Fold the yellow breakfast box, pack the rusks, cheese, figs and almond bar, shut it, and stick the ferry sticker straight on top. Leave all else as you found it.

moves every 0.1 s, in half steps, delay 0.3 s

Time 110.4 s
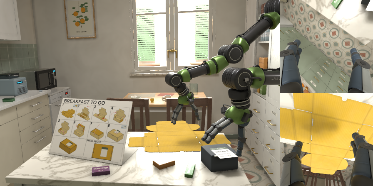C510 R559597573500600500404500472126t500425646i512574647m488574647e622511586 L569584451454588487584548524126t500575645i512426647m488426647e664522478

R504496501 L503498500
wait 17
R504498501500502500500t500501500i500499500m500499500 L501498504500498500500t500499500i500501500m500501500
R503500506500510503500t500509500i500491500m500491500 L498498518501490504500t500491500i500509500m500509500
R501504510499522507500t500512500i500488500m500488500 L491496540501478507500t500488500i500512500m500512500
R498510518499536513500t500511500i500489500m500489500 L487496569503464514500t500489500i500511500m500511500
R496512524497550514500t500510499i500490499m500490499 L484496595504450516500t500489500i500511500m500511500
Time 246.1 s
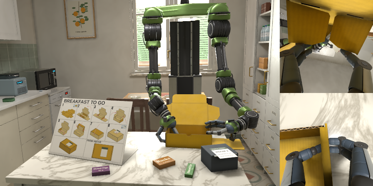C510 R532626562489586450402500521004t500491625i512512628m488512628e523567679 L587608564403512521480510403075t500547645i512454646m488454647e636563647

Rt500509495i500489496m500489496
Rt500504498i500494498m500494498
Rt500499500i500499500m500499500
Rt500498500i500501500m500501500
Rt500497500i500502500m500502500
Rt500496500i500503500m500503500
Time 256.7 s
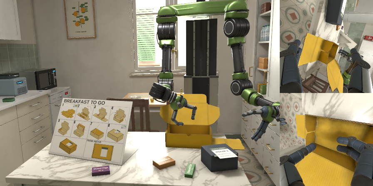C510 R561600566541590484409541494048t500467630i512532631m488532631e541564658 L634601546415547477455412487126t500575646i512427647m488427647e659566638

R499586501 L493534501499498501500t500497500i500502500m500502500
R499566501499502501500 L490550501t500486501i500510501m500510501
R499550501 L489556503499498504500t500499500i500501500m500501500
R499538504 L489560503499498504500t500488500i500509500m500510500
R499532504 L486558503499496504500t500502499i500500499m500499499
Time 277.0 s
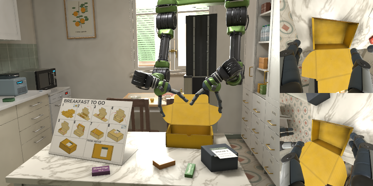C510 R542577564551584482414550493126t500426646i512570647m488570647e533545652 L584577564477597505406476522126t500575645i512426646m488427647e646549634

R525470540521510519500i500488500m500489500 L523502494469518491500t500488500i500512500m500512500
R549452570538518533500t500510499i500489499m500490499 L537506489446532486500t500489500i500511500m500511500
R572444595548530543500t500501500i500501500m500501500 L552508485427544480500t500489500i500511500m500511500
R593446614551544548500t500506501i500496501m500497501 L564510479414556475500t500489500i500511500m500511500
R605456624548554548500t500504500i500497500m500496500 L569512476410564471500t500489500i500511500m500510500
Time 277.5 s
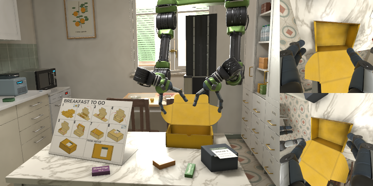C510 R544574567545588487411545499108t500436646i512561647m488562647e535545653 L586578562479598497406481530108t500563646i512438647m488439647e646549635

R611474626538564541500t500503499i500496499m500497499 L571512475411570467500t500498500i500502500m500502500
R607488617528566531500t500502499i500498499m500498499 L571514472414576461500t500492500i500506500m500506500
R587500597517558520500t500503500i500498500m500499500 L569514471420580456500t500499500i500501500m500501500
R565504571508544511500t500510501i500492501m500493501 L568514469427584452500t500493500i500506500m500506500
R537504543503526506500t500501500i500500501m500499500 L568512469435588449500t500500499i500501500m500501500
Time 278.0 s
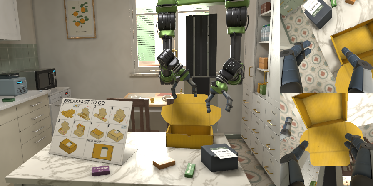C510 R563566591514599508409509541097t500442646i512556647m488557647e545550668 L599580556484584448428526564083t500551646i512450647m488450647e652551649

R518502521t500498500i500502500 L569512468442590445500
L569512468449592440500t500502500m500499500
L569512468456594439500
L569512468465596436500
L571510466471596433500
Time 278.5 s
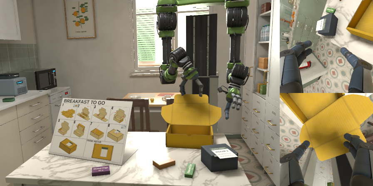C510 R573567602508599511422500562092t500445646i512554647m488555647e547551683 L613582548467559426488575565076t500547645i512454647m488454647e655551660

L569508465479596431500
L568508464488596428500
L565506464496596428500
L564506462503594426500
L564506462510594425500
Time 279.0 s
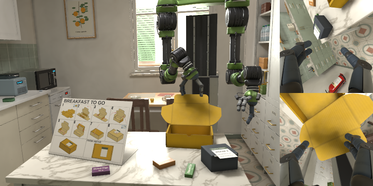C510 R573567602509599511422500562095t500444646i512556647m488555647e547551683 L627585541448563442559575530077t500548646i512454647m488454647e653551654

L562506464517592424500
L561504462526590424500
L558504465532586424500
L555506465536582425500
L550506468537576429500
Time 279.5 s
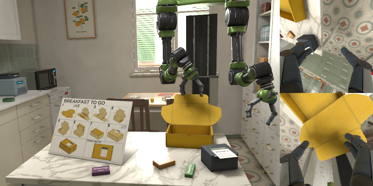C510 R573567602509599511421500562095t500444646i512556647m488555647e547551683 L640587534461590479591534478077t500548646i512454647m488454647e652550636

L541504473534562441500
L530502482526546455500
L517500492516528473500
hold
hold
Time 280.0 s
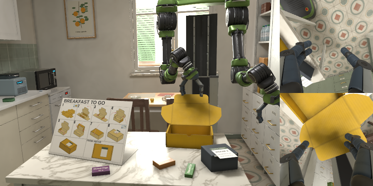C510 R573567602509599511421500562095t500444646i512556647m488555647e547551683 L652589527507599513576503435077t500548646i512454647m488454647e648544618

hold
hold
hold
hold
hold
hold
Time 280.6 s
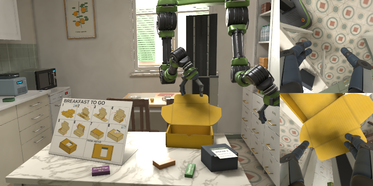C510 R573567602509599511421500562095t500444646i512556647m488555647e547551683 L654589527516597517570500429077t500548646i512454647m488454647e647543615

L499498501
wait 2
B500499500
B503495497
B508486493
B514477488
B520468484
L489498500 B525460480
B528452477
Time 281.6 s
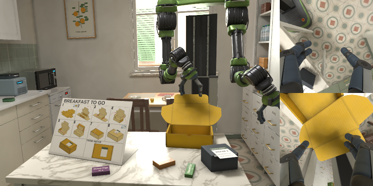C510 R571566602508599511422500563095t500444646i512556647m488555647e544551683 L650589526516597516569501428077t500548646i512454647m488454647e643543614

B530447474
B532444472
B534442471
B534441470
B534442471
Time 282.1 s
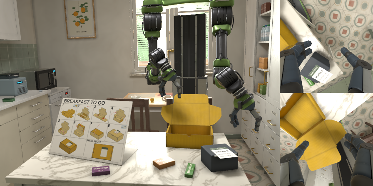C510 R538567598510599510427500568095t500444646i512556647m488555647e519551682 L611590516518597515564501423077t500548646i512454647m488454647e612543605

B532445472
B530450475
B526455477
B523462481
B518470485
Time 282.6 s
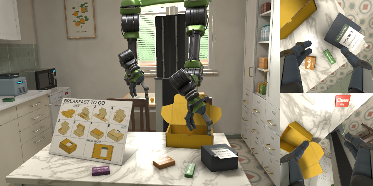C510 R494567598511599509435500576095t500444646i512556647m488555647e484551683 L558589509519597513555500416077t500548646i512454647m488454647e569543597

B513479489
B507488494
hold
hold
hold
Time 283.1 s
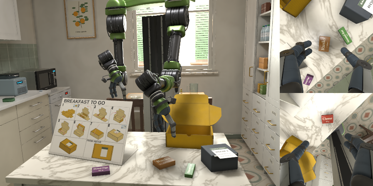C510 R467567601512599508440500580095t500444646i512556647m488555647e463551686 L525589507520597512549500413077t500548646i512454647m488454647e542543594

hold
hold
hold
hold
hold
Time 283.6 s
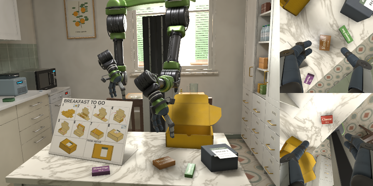C510 R467567601511599508440500580095t500444646i512556647m488555647e462551686 L525589507520597512549501413077t500548646i512454647m488454647e540543594

hold
R501520504
R497544503
R494578503
R493602504 L499502501
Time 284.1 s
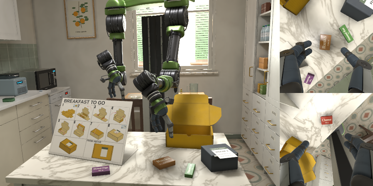C510 R466567601511599508440500580095t500444646i512556647m488555647e462551686 L524589507520597512549500413077t500548646i512454647m488454647e540543594

R491620506 L497518503
R493628507 L497540503
R494626506 L497566503
R496620504499502501500 L496586501
R496610504 L494594503
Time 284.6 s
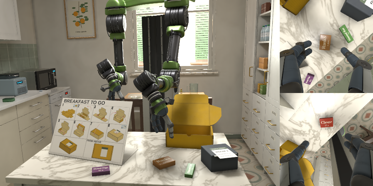C510 R465582601511599509440500580095t500444646i512556647m488555647e463551692 L524590507520597512549500413077t500548646i512454647m488454647e540543594

R497600503 L494592503499500501500
R500586503 L496582504
R501574504 L497572503
R500562503 L500562503
R500554503 L500554503
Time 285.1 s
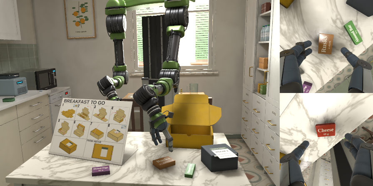C510 R464607601511599509441500581095t500444646i512556647m488555647e464551696 L523607507520597512549501413077t500548646i512454647m488454647e540543593

R501548501 L500550503
R501544501 L500544503
R501530501 L500528503
hold
hold
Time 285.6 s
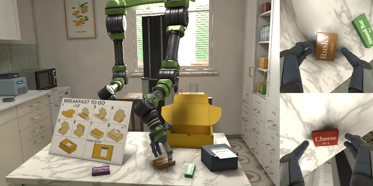C510 R464620601511599508441500581095t500444646i512556647m488555647e464551695 L522620507520597512549501413077t500548646i512454647m488454647e538541591

L500500503
hold
hold
hold
Rt500504500i500496500m500495500 L501498501t500496500i500505500m500504500
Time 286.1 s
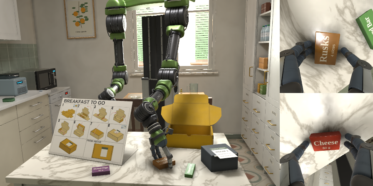C510 R464624601511599508441500581095t500444646i512556647m488555647e463551694 L522624507520597511549500413077t500548646i512454647m488454647e538541590

hold
Ri500496500m500495500 Lt500496500m500504500
Rt500504500i500495500m500495500 Lt500495500i500505500m500505500
Rt500504500m500495500 Lt500495500i500505500m500505500
Rt500504500i500495500m500495500 Lt500495500i500505500m500505500
Rt500504500i500495500m500495500 Lt500495500i500505500m500505500
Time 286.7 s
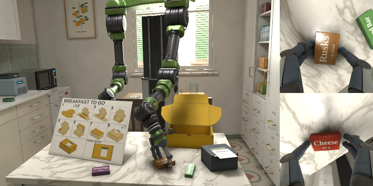C510 R464624601511599508441500581087t500447646i512552647m488551647e463551694 L522624507520597511549500413069t500544646i512458647m488457647e538541590

Rt500504500i500495500m500495500 Lt500495500i500505500m500505500
Rt500504500i500495500m500495500 Lt500495500i500505500m500505500
Rt500504500i500495500m500495500 Lt500500499i500501500m500505500
Rt500499500i500495500m500499500 Lt500496499i500503499m500503499
Rt500503500i500498500m500498500 Lt500490498i500507499m500507499
Rt500509499i500494499m500493499 Lt500483497i500512498m500510498
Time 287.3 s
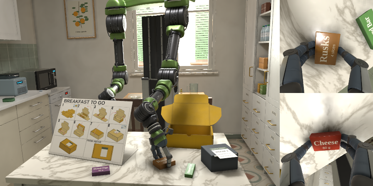C510 R464624601511599508441500581073t500454646i512544647m488543647e463551694 L522624507520597511549500413055t500537646i512465647m488465647e538541590

Rt500517498i500490499m500489499 Lt500483497i500512498m500512498
Rt500517498i500488499m500488499 Li500513498m500513498
Rt500517498i500487499m500486499
Ri500486499
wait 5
R500490503 L500488503
R500472503 L500468503
R500444503 L500436503
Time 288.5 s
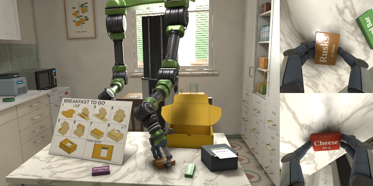C510 R464624601511599508441500581070t500456645i512542647m488542647e463551694 L522624507520597511549500413052t500535645i512466647m488466647e538541590

R500416500 L501400501
R506396497499488501500 L518386521500492500500
R516388490497468506500 L545394557500478500500
R531400480494442511500 L576420594500464500500
R544426471489416514500 L600452621501454499500
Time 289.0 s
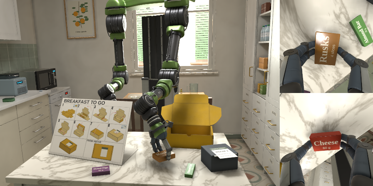C510 R464615601511599508441500580070t500456645i512542647m488542647e464551696 L522613507519597511549500413052t500535645i512466647m488466647e539542593

R553452465484398515500 L611474635503448500500
R555466462482390513500 L617486641503444500500
R554472461479388507500 L617490643503442500500
R551474464479390501500 L618490645501442499500
R545478469482404498500 L615490645501444499500
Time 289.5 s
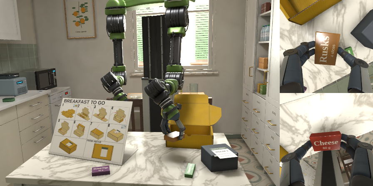C510 R471598596499600503410498543070t500456645i512542647m488542647e462551689 L539600527515598516571500429052t500535645i512466647m488466647e548549609

R535482476486424497500 L614490643501444499500
R524486485489448497500 L601492628503450497500
L583494604501460496500
L556496571501472496500
L531498540
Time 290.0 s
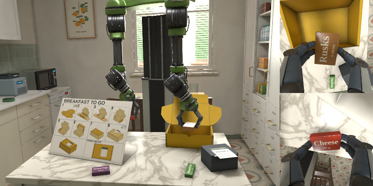C510 R480594589500599489403497476070t500456645i512542647m488542647e462551677 L563598555507598520593501462052t500535645i512466647m488466647e557551633

L513498518
hold
hold
hold
L506518506
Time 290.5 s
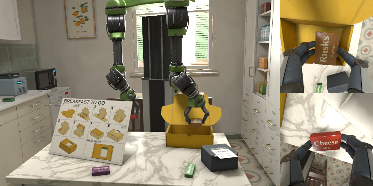C510 R481593588502599487405497468070t500456645i512542647m488542647e462551675 L572597567505597522597500477052t500535645i512466647m488466647e558550644

R500498503500498500500 L508538506
L510556504
L507564504
L506568503
L503568503
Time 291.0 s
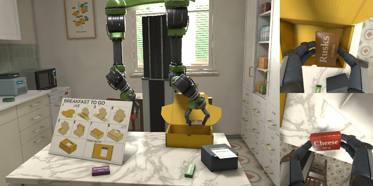C510 R481593588502599487405497468070t500456645i512542647m488542647e462551675 L573601567505597522597500477052t500535645i512466647m488466647e557550645

L500562503
L500556503
L500546503
L500540503
L500532503
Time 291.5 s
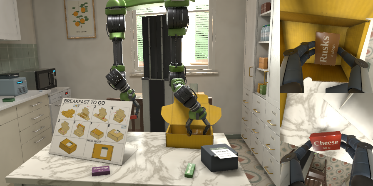C510 R481593588502599487406497467070t500456645i512542647m488542647e462551675 L573615567506597522597500477052t500535645i512466647m488466647e557550645

R500500503 L499526501
hold
hold
L500502503
R500498503
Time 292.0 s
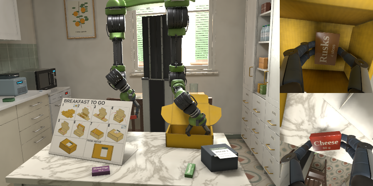C510 R481593588502599487406497467070t500456645i512542647m488542647e462551675 L573623567506597522597500477052t500535645i512466647m488466647e557550643

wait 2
Lt500492499i500507499m500507499
Lt500499500i500501500m500500501
Lt500501500i500498500m500498500
Lt500502500i500497500m500497500
Lt500503500i500496500m500496500
Lt500505500i500496500m500495500
Lm500495500
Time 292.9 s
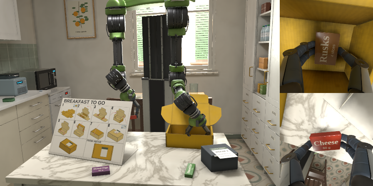C510 R481593588502599487406497467070t500456645i512542647m488542647e462551675 L573623567505597522597500477056t500537645i512464647m488464647e557550643

Lm500495500
Lt500501500
hold
hold
Lm500498499
L501488501
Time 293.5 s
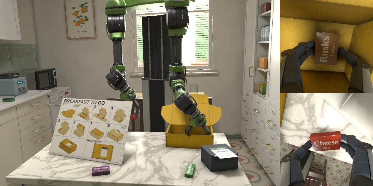C510 R481593588502599487406497467070t500456645i512542647m488542647e462551675 L573623567505597522597500477065t500541645i512460647m488459647e557550643

L501470501m500500499
L501444501m500502500
L500416503
L494398489499502501500
L486388463496502501500
L475404426490504501500
L465436388486504503500
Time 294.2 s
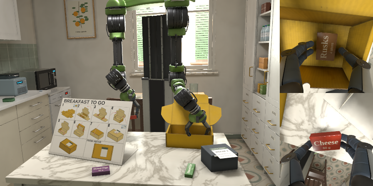C510 R481593588502599487406497467070t500456645i512542647m488542647e462551675 L573616567506597522597500477065t500541645i512460647m488459646e557550645

L457470363482506504500
L453488347479506504500
L449494343479506504500
L449492343477506506500
L450492344479506507500
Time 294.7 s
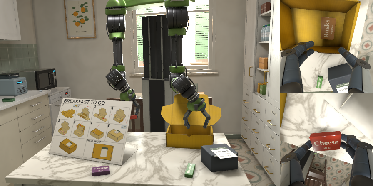C510 R481593588502599487406497467070t500456645i512542647m488542647e462551675 L568599551505599515597499475065t500542645i512460647m488459646e557551633

L450492344477506508500
L450494347477506508500
L450494350477506508500
L457494368480506508500
L465494394484504507500
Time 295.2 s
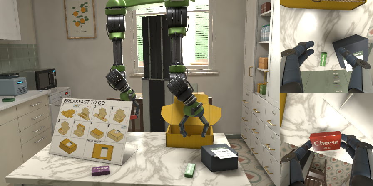C510 R481593588502599487406497467070t500456645i512542647m488542647e462551675 L558599518501600500596499471065t500542645i512460647m488459646e553549608

L476496431489502506500
L487496465
hold
L500498500497500500500
hold
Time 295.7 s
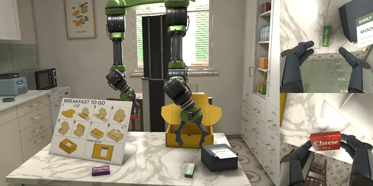C510 R481593588502599487406497467070t500456645i512542647m488542647e462551675 L549598492496599489595500467065t500542645i512460647m488459646e550542589

L500498503
L499502501t500496500i500504500m500504500
L500518503t500495500i500505500m500505500
L501540501t500495500i500505500m500505500
L503562503t500499500i500501500m500501500
